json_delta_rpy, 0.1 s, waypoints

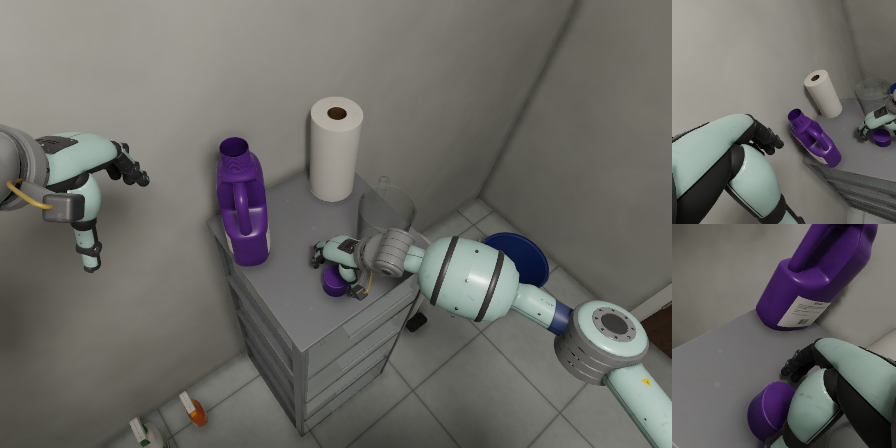R 550 267 36, 0 -1 -100, 59 81 -1, 89, tips 15 -5 125, 24 98 126, 6 98 126, -10 40 66. L 360 514 438, 0 0 -100, -100 0 0, 96, tips 15 12 123, 21 -106 124, 4 -106 125, -13 -107 122. Camera 102 260 838, 59 2 -81, 13 -99 6

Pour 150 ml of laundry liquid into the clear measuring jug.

{"right": {"position": {"x": -0.2, "y": -0.7, "z": -6.6}, "rotation": {"roll": 0.4, "pitch": -0.8, "yaw": 0.1}, "grip": 0.86, "thumb": {"thumb_x": -0.1, "thumb_y": 3.6, "thumb_z": 0.0}, "index": {"index_x": 0.0, "index_y": -4.5, "index_z": -0.1}, "middle": {"middle_x": 0.0, "middle_y": -0.8, "middle_z": 0.2}, "ring": {"ring_x": -0.6, "ring_y": 0.0, "ring_z": -0.4}}, "left": {"position": {"x": -0.5, "y": 0.1, "z": 0.4}, "rotation": {"roll": 0.0, "pitch": -0.1, "yaw": 0.0}}}
